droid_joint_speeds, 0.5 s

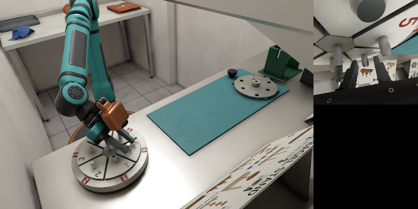R joints 32 -17 128 54 56 -88, 544 -131 71, 66 37 -65, -49 87 0, 34. Camera 982 -316 583, -64 46 -61, 63 77 -7

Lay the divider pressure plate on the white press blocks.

[-0.18, -0.08, -0.24, -0.16, 0.17, 0.32, 0.69]
